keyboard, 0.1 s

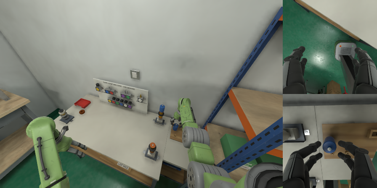R 313 763 529, 0 100 0, 93 0 -36, 44, tips 18 -30 147, 18 30 147, -18 30 147, -18 -30 147. L -395 605 229, 0 100 0, 99 0 12, 126, tips 18 74 147, 18 -74 147, -18 -74 147, -18 74 147. Base. Camera 856, 0 62 78, 100 0 0

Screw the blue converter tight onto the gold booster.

R> f9 x7 thumb 0 3 0 index 0 -3 0 middle 0 -3 0 ring 0 3 0
